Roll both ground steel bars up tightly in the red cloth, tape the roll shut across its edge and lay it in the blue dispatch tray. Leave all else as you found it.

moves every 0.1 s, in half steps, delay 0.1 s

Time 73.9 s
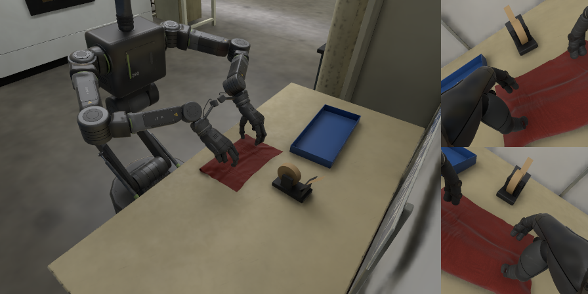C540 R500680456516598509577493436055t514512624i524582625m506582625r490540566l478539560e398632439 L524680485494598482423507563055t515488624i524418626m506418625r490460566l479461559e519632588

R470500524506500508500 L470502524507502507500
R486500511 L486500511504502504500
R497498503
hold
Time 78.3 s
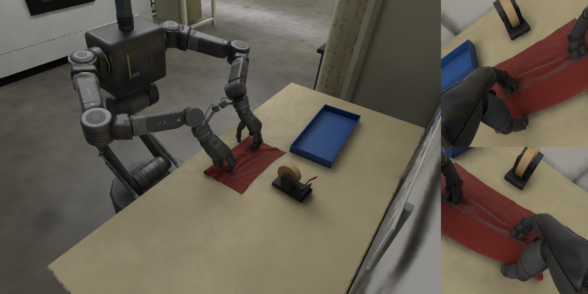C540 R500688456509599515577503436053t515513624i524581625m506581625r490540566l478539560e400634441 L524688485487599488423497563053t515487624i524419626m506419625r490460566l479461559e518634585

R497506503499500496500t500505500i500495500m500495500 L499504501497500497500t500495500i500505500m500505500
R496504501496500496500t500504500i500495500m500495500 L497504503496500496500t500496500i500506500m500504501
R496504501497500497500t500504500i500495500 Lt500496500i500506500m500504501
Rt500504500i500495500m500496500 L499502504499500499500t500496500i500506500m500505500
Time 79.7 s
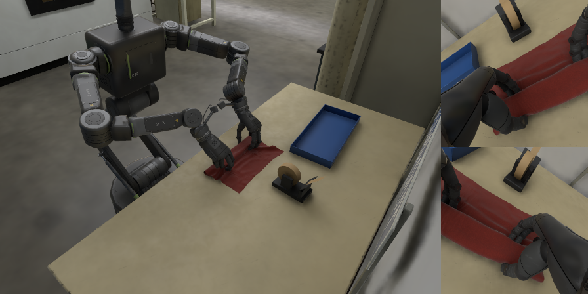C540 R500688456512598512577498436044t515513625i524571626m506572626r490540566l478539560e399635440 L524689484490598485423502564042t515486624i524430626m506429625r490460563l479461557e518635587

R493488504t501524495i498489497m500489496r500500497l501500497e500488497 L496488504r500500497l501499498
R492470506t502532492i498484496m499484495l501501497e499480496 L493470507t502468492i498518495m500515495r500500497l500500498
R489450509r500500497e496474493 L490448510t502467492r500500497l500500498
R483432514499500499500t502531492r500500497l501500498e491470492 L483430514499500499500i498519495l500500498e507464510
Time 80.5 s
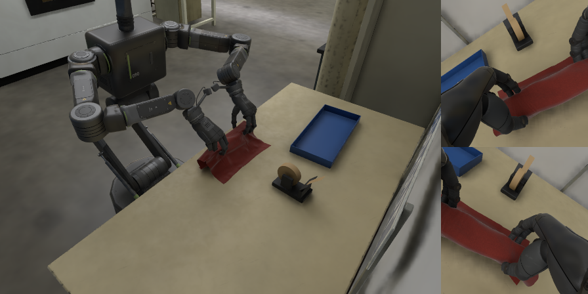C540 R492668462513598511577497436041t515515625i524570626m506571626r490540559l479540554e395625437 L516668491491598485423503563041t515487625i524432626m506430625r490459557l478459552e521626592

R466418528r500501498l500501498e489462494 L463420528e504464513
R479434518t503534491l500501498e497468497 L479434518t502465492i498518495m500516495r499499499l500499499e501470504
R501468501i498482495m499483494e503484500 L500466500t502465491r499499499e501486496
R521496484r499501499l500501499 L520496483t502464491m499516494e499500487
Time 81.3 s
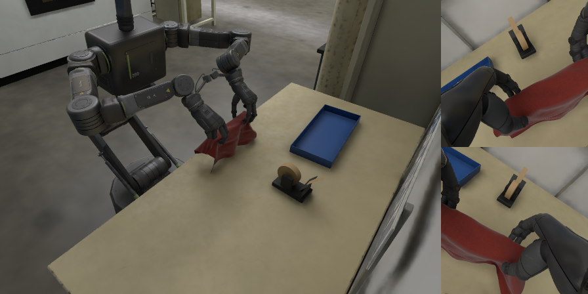C540 R497662459513599511577498436041t515514625i524570626m506570626r490542556l478542551e398622438 L521662487491598485423503564041t515487625i524432626m507430626r490457556l478458551e520622589

R542526466i498482495 L542528466e494516472
R539528469 L538528470e494514472
R535526470 L535526470e493514470
R534520472 L534520472e491514469
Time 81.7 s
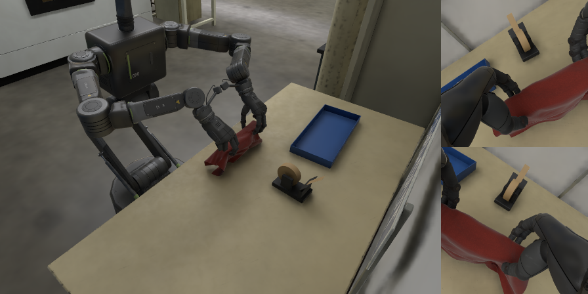C540 R505669452513599511577497436041t514514625i524570626m506570626r490543556l478542551e403625440 L529669480491598485423503564041t515487625i524432626m507430626r490457556l478458551e519625584

R530512476 L530512476e493506473
R523504483 L524504482
R510498490 L513498490
R503496497
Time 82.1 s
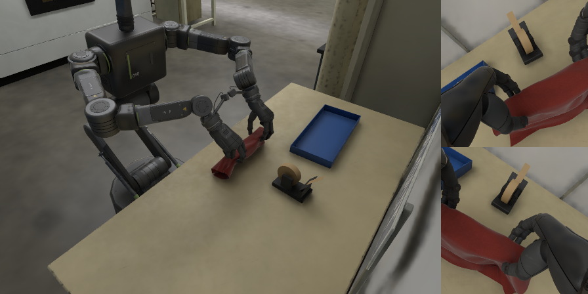C540 R510671447513599511577497436041t515514625i524570626m506570626r490543556l478542551e406626442 L535671476491598485423503564041t515487625i524432626m507430626r490457556l478458551e518626579

hold
hold
hold
R503504497 L503506497
R510516490 L508518491
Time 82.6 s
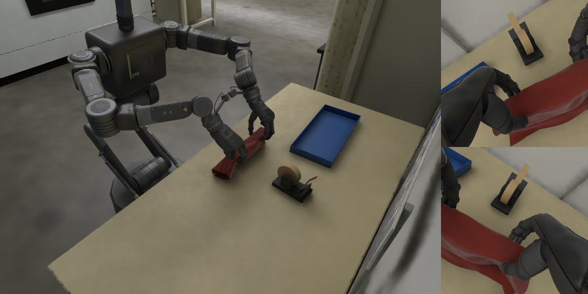C540 R511671447513599511577497436041t514514625i524570626m506570626r490543556l478542551e407626442 L535671476492598484423504564041t515487625i524432626m507430626r490457556l478458551e518627579

R517534486 L517534486
R523542480 L523542480
R524546482 L525546480
R523542480 L524542482
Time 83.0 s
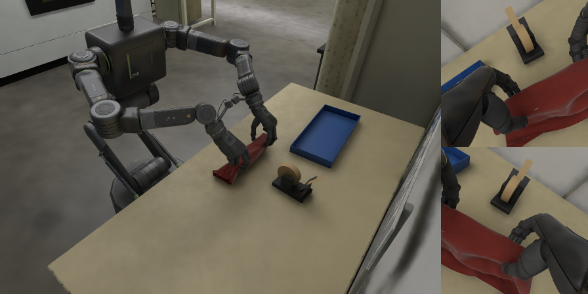C540 R515679444513599511577497436041t514514625i524570626m506570626r490543556l478542551e410630445 L539679473491598485423503564041t515487625i524432626m507430626r490457556l478458551e516631575

R518534484 L520532486
R514522486499500499500 L516522487
R513514490 L513514490
R510514490 L510512490
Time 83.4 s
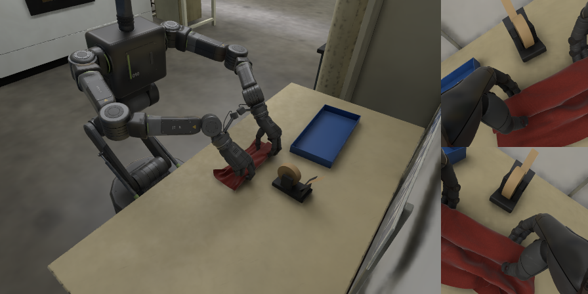C540 R519686440513599511577497436041t515514625i524570626m506570626r490543556l478542551e414634448 L543686469491598484423503564041t515487625i524432626m507430626r490457556l478458551e514634571

R507508496t502527494i499489497m500490496r500499502l500499501 L506508494t502472495i499511497m499509497r500501502l500501501
Rt501510499i500502500m500502499r500498505l500499503 Lt500488499i500497499m499497499r500502506l501502505
Rt500499500i500511500m500511500r500496507l501498507 Lt500499500i500487500m500489500l500501505
Rt500497500i500512500m500511500r500498507l501499504 Lt500502500i500487500m500489500r500501507l501501507
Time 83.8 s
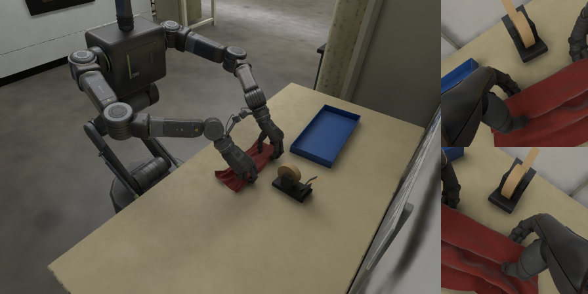C540 R520688439513599511577497436042t515516625i524573626m506573626r490542559l478541553e415634449 L544688468492598484423504564042t515485625i524428626m506427625r490459560l478460554e513635569

Rt500495500i500509499m500509500 Lt500505500i500490500m500491500
Ri500503499m500503499r500500502l500500502 Li500497500m500497500r500501503l501501503
Rt500499500r500500502 Lt500501500r500500501
R496498501m500499500 Lm500501500
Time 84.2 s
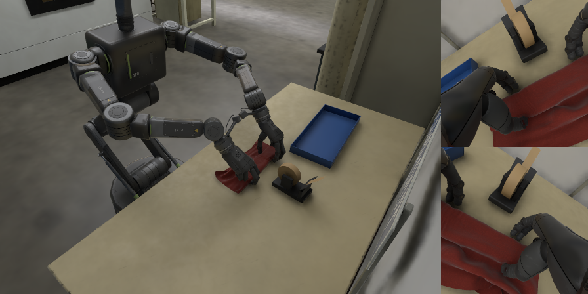C540 R520688439513598511577497436056t515511625i524582625m506582625r490540565l478540558e415634449 L544688468492598484423504564056t515489625i524417626m506417626r490460566l479461560e513635569

R493496504501500501500l500500501 L496496507
R490492504503500503500 L493492510503500503500
R493480504504500504500 L493482507506498506500
R494472503506500506500e510478501 L496472501507500507500
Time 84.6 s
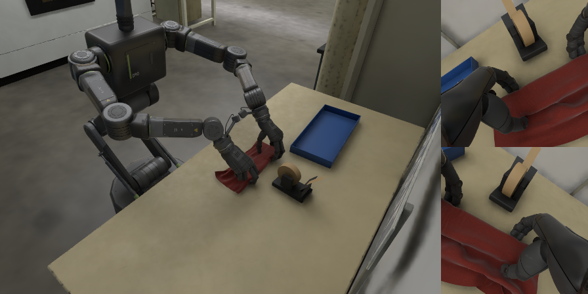C540 R519687440512599513577499436056t515512625i524582625m506582625r490540566l478540559e415634449 L543687469490598486423501564056t515488625i524418626m506418626r490460566l479461560e514634570

R493466507506500506500 L493466504
R487470510 L487468510
R480482514 L480482517e510488518
R477496517 L479496518
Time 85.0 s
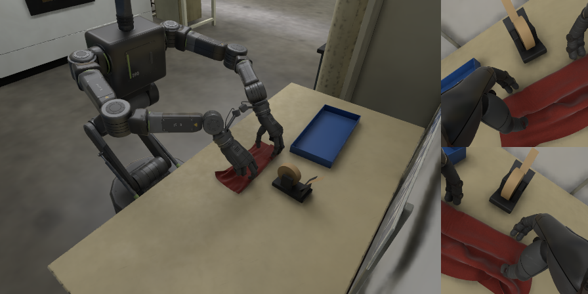C540 R517682442509598515577502436056t515512625i524582625m506582625r490540566l478540559e414630447 L541682470488599488423498564056t515488625i524418626m506418626r490460566l479461560e515631571

R483510514 L486510514
R493518507 L492516506
R499514501 L499514501
R501504499 L501506499
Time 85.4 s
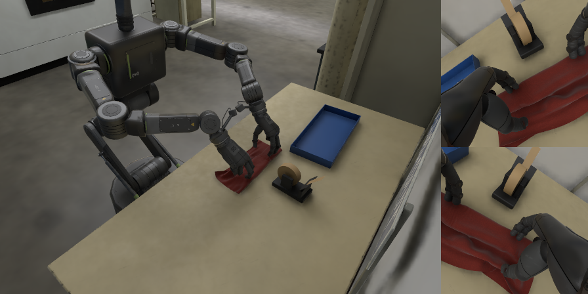C540 R515685443509598515577502436055t515512625i524582625m506581625r490540566l478540559e412632447 L540685472488599488423498564056t515488625i524418626m506418625r490460566l479461560e515632573

R503500497 L503500497
R506500494 L506500494
R508500491m500502500 L508500491
R510502490 L510500493
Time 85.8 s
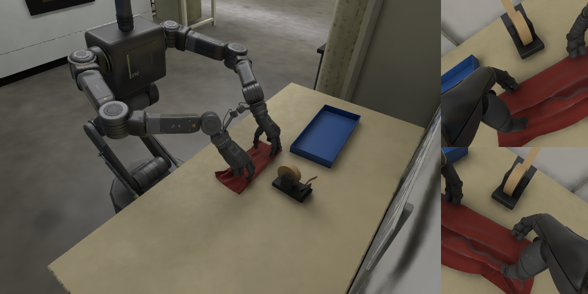C540 R517685442509598515577502436055t515512625i524582625m506580625r490540566l478540559e414632447 L541685471488599488423498564055t515488625i524418626m506420625r490460566l479461560e514632571

R510504493m500503501 L508504494
R508508494 L508508494m500497501
R506512497 L506512494
R503518497m500505502 L503518497m500495501
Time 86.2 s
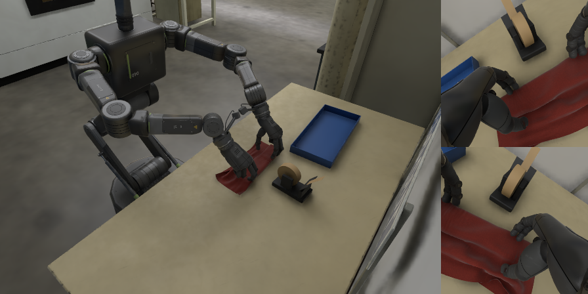C540 R518685441510598515577502436054t515512625i524582625m506578624r490540566l478540559e415632449 L543685469488599488423499564053t515488625i524418626m506423624r490460566l479461560e513632569

R500524500500500500500m500507502 L501524499m500493502
R499528501499500499500t500503499i500497500m500501502 L500526500500500500500t500498499i500502499m500499502
R499528501t500505499i500495500m500498502 L500526500500500500500t500495500i500504500m500501503
R500528500t500505500i500495501 L501526501t500495500i500505500m500501503
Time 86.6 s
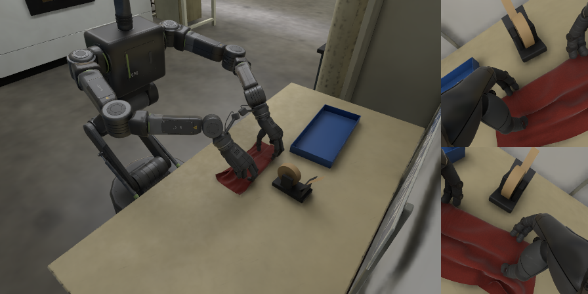C540 R519686440513598512577498436048t515514624i524580625m506575622r490540566l478540559e415633449 L543686469491599486423502564048t515486624i524420625m506426622r490460566l479461560e513633569

R500526500501500504500t500504501i500495501m500498503 L500526503501500501500t500495500i500505500m500501503
R499526501501500501500t500504500i500495500 Lt500496500i500506500m500501503
Rt500504500i500493499m500500503 L497524503t500496500i500506500
Rt500505500i500493500m500500504 Lt500496500i500506500
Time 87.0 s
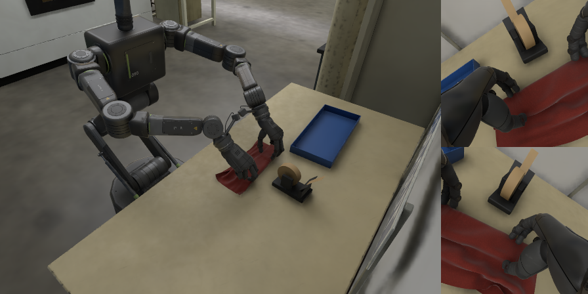C540 R520686440514598511577496436038t515519624i524573625m506571622r490540566l478540559e415634449 L544686468492599485423504564038t515481624i524427626m506430622r490460566l479461560e513634569

L496524504t500495500i500506500m500500504
Rt500505500i500495500 Li500506500
Rt500506500i500493500m500499503 Lt500494500i500506500m500500503
Rt500507500i499493500 Lt500493500i500507500m500501503
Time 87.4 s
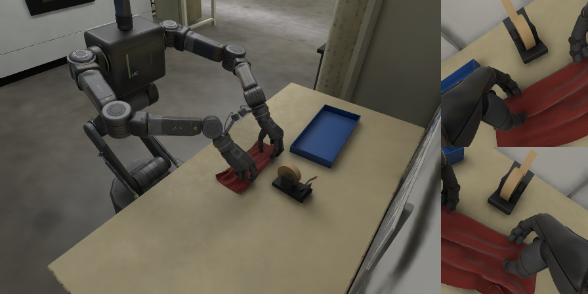C540 R520686440514598511577496436033t515521625i524568626m507570623r490540566l478540559e415634449 L544686468492599485423504564034t515480625i524431626m506430623r490460566l479461560e513634569

Rt500503499i499498499 Lt500498499i500509499
Rm500498502 L496526504503500506500t500498499i499504498
Li499503498m500502502
Rt500502500 Lt500498500
Li500502500
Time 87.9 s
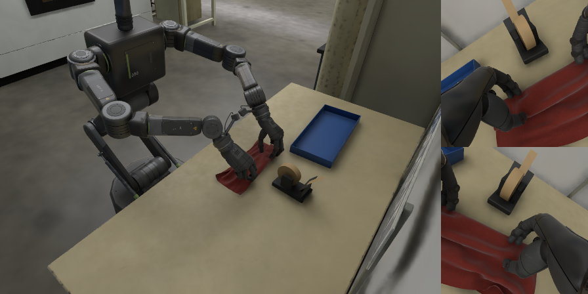C540 R520686439514598511577496436032t515521625i523566625m507569623r490540566l478540559e415634449 L544686468492598484423504564033t515481625i524433626m507432623r490460566l479461560e513634569

Li500501500
hold
R496520504 L496520504
R496508504 L496506504
R496494504t500497499i500510500m499508502 L496492504t500501499i499490499m500492502
R496482504t500490499i500516500m499516502 L496480504t500508499i499483499m499484502
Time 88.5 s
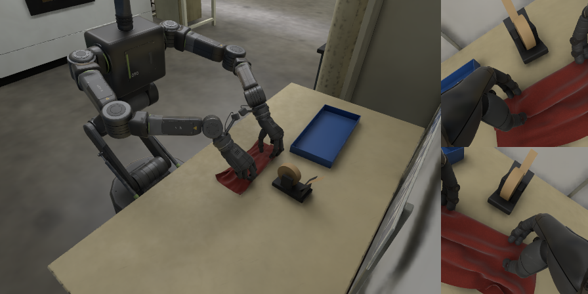C540 R520685440513598512577497436031t515522625i523566625m507569624r490540566l478540559e415633449 L544685469491598485423503564032t515480625i524433626m507431624r490460566l479461560e514633569

R496476504t500488499i500515500m499520501 L494476503t500512500i500483500m499478501
R497478503501498501500t500492500m500511500 L494478503i500491500m500488500
R496488501m500501500 Lm500498500
Rm501497500 L497496503t500501500m500503500
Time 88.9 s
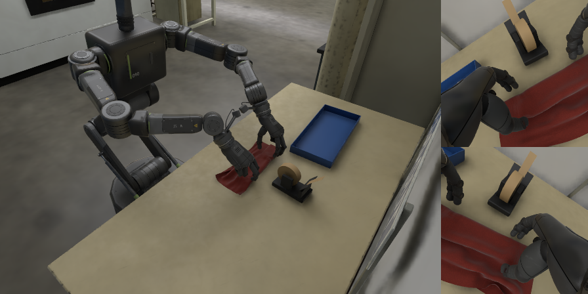C540 R519682440512599513577499437060t515510624i523583625m506587625r490540566l478540559e415631448 L543682469490598486423501564062t515491625i524415625m506412625r490460566l479461560e514632570

R500498500 L499498501m500503500
hold
R500504500m500499500 L499504501
R499514501e504502504 L497514503
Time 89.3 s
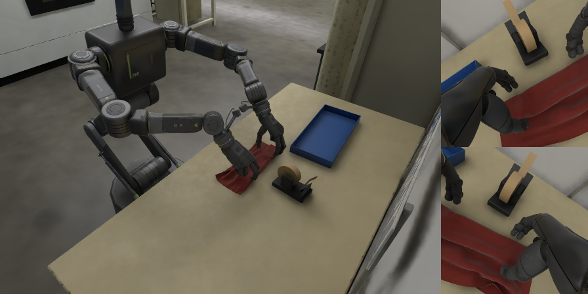C540 R519682440511599513577499437059t515510624i523583625m507584625r490540566l478540559e415631448 L543682469490598486423501564061t515491624i524415625m506415625r490460566l479461560e514632570

R499522501 L497522503
R499526501 L499526501
R499526501 L499526501e496508493
R497524503 L497524500e497506494
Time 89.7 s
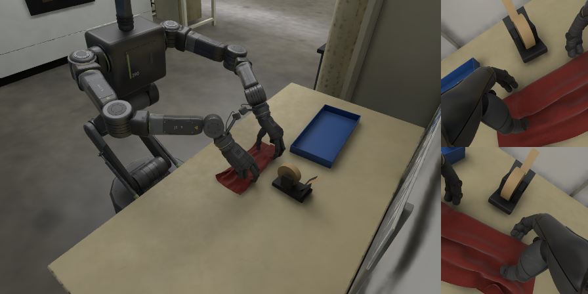C540 R520687440511599513578499437059t515510624i523583625m507584625r490540566l478540559e415633449 L543686469490598486423501564061t515491624i524415625m506415625r490460566l479461560e514634570

R499516501t500506500i500495500m500495500 L497516500t500495500i500505500m500505500
L500506500
Rt500505500i500495500 L500504500i500505500m500505500
R499504501t500504500i500495500m500495500 L500504500t500496500i500505500m500505500
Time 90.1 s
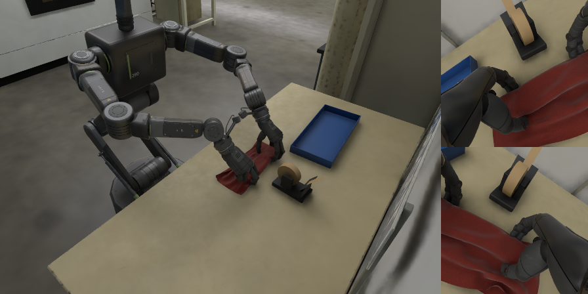C540 R520689440512598513577499437051t515514624i523579625m507581625r490540566l478540559e416634449 L543689469490598485423502564054t515488624i524419625m506418625r490460566l479461560e513634569

R500504500t500504500i500495500 L500504500t500496500i500505500m500505500
Rt500504500i500495500m499495500 L500502500t500496500i500505500
R499504501500500500500t500504500i500495500m499495500 Lt500496500i500505500m500504500
Ri500495500 Lt500495500i500505500m500504500
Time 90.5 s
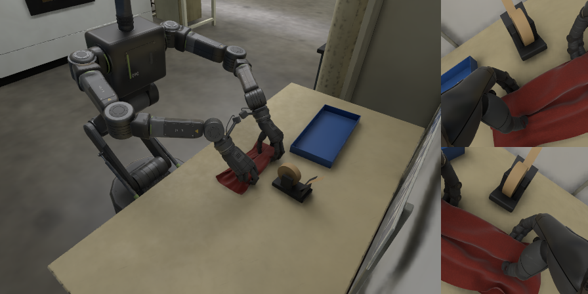C540 R520689439512598513578499437045t515516624i524575625m507577625r490540566l478540559e416634450 L544689468490598486423502564048t515486625i524425625m506422625r490460566l479461560e513634569

Rt500505500i500494500m500496501 Li500505500m500504500
Rt500501500m500496501 Lt500495500i500505500m500504501
Ri500499499m500496500 Li500506500m500504501
Rt500501500m500495500 Lt499494499i500507499m500505500
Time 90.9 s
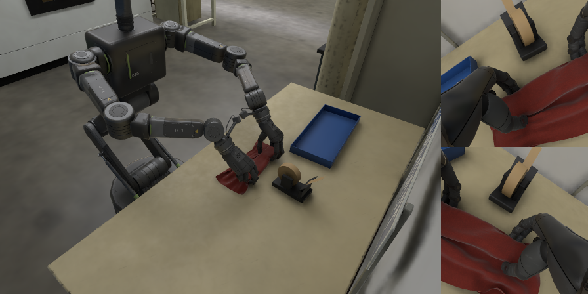C540 R520689439513598512577498437044t515515625i524573626m506574625r490540566l478540559e416634449 L544689468490598486423501564044t515485625i524427626m506426625r490460566l479461560e513634569

Rm500495500 Lt500498500i500508500m500505500
L497504503i499503500m500506500
Rt500506499i500498500m500498499 Lt500498500i499503499
Rt501518497i499493499m499492497r500501498l501500499 Lm500506500
Rt502528494i498488498m499487496r500500497l501500497 Lt500498499i500502499m500506499
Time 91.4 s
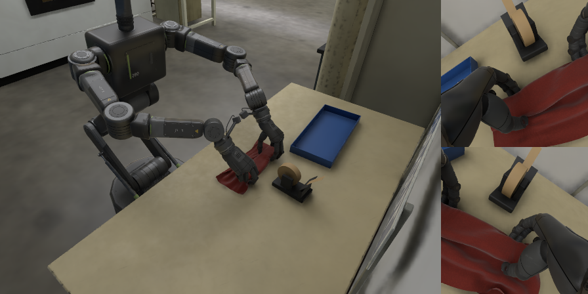C540 R520689439513598512578498437043t515515624i524573625m506574625r490540566l478540559e416634449 L544688468490598485423502564043t515487625i524429626m507429626r490460566l479461560e513634569

Rt503531493i498486497m499485496r500500497 Lm500507499
R496502501r500500497l501500498 L497502503
R496492501t503531492i499486497r500500497l500500498 L496492504i500501500
R497480500501502501500i499485497m500484496r500500497l500500498 L494480503t500487499i499505499m499506498r500500499l500500499
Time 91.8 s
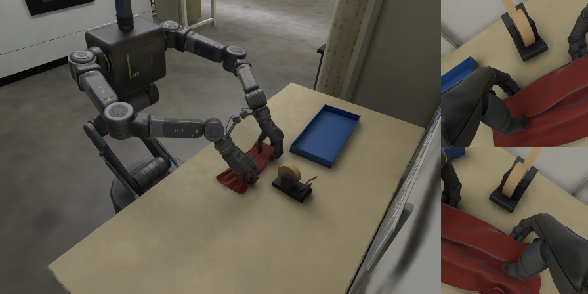C540 R520689439512598513578499437042t514516625i523573625m506573625r490540562l479540556e416634449 L544688468490598486423502564043t515489624i524430625m507430626r490460566l479461560e513634569

R497464500504502504500t503532492m500484495r500500497l500500498 L496466501504500504500t501476497i499511498m499511496r500500497l500500497
R499452501507500507500i498484497m499483495r500500497l500501498 L499454501506500508500t502467493i498515496m499515494
R497452503510500513500t503533491i498484496l500501498 L497452503510500513500t502467493m499516494r500500497l501500497
R497454503514500517500t504533491m499483494r500501498l500501498 L497462503514500517500t501489498i500507499m500507499r500500497
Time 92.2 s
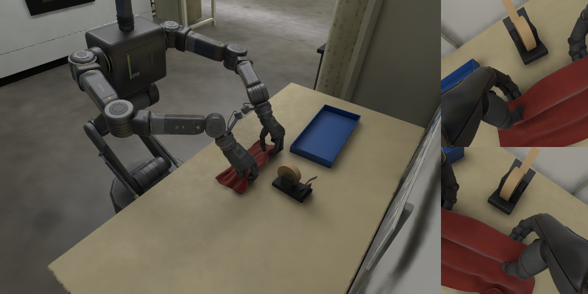C540 R520681439507598517577505437012t516535621i522562623m506562623r490540558l479540553e418630450 L544681469485598490423495564001t517459619i522443622m506444621r490460563l479461557e513630567

R497466503516500521500t502516494i500491497m500490497 L499466501517500520500t499502502r500500497l501499498
R500468503516500521500t501506499i500494499m500494499l500501499 L499468499517500520500t499500501i500504500m500504501r500500497l500499498
R497478503513500516500t498484508i501505504m501505506r500500509l500498508 L497474500513500516500t498509505i501495503m500497504r500500505l500500504
R497484503t498487507i501504503m501504505 Lt499506504i501497503m500499503l500501505
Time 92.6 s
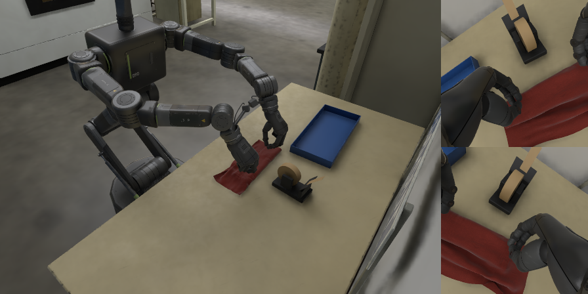C540 R520675440494596527575522438000t517545619i523557623m506555622r491540560l478540553e425625455 L543675469473596500425479562000t516461622i523446623m506447623r490460561l479460555e509625558

Rt498492505i501501502m501501503 Lt499503503i501499502m500501502
Rt499502501i501497500m500496500 Lt500496500i500504500m500504500
Rt500505500i500496500m500495500 L499498501t500494500i500505500m500504500
Rt500505500i500495500m500495500 Lt500495500i500505500
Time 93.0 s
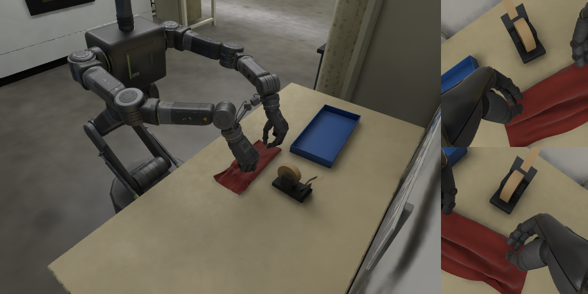C540 R519675440494596528575523438003t515538624i524558625m506554625r490541566l478539560e425625456 L543675469472596501425477562000t515462624i524446626m506449625r490460566l479461559e509625558

Rt500494500i500503500m500507500 Lt500504500i500495500m500492500
R497500503499500499500t500487500i500510500m500514500 L497500503499500499500t500511500i500488500m500486500
R497502503497500497500t500483500i500516500m500518500 L497502503497500497500t500516500i500482500m500482500
R496506501497500497500t500482500i500518500m500518500 L496506504497500497500t500518500i500483500m500482500
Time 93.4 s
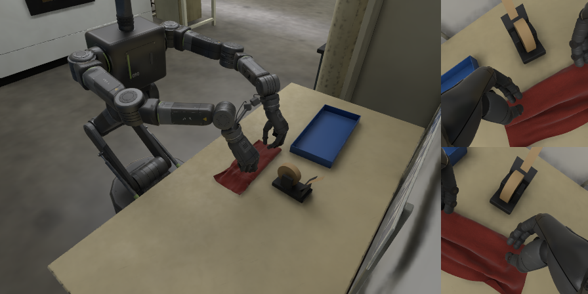C540 R519675440494596527575522438023t515528624i524566625m507566625r490541566l478539560e425625455 L543675469473596500425478562019t515470624i524436626m506436625r490460566l479461559e509625559

R496506501497500494500t500482500i500518500m500517500 L497506503496500496500t500518500i500482500m500482500
R497508503497500494500t500482500i500517500m500517500 L497508503496500496500t500517500i500483500m500483500
R499508501494500494500 L497506503496500496500
R499506501494500494500 L497506503496500493500
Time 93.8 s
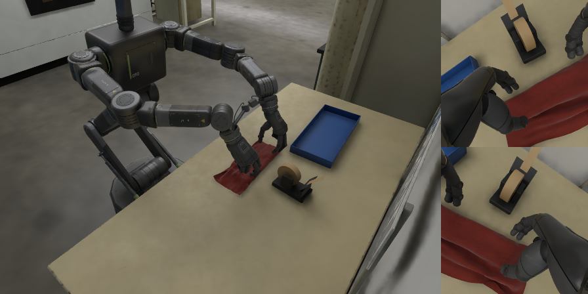C540 R519677440498597525576518437065t515507624i524587625m507587625r490541566l478539560e423627453 L543677469475597498424482563061t515491625i524415626m506415625r490460566l479461559e511627561

R499506501497500494500 L499506504496500493500
R496506501497500494500 L497508503496500496500
R496508501496500496500 L497508503496500496500
R497508500496500496500 L497508503496500496500
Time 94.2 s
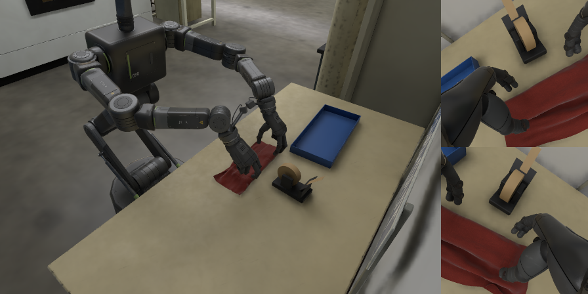C540 R519679440501598522577513437069t515505624i524589625m507589625r490541566l478539560e420628452 L543679469479598495424487563064t515493624i524414626m506413625r490460566l479461559e512628564

R499506501496500496500 L497506503496500496500
R499506501496500493500 L497506503496500496500
R497506503496500493500 L496506501496500493500
R496508501496500496500 L497508503496500493500
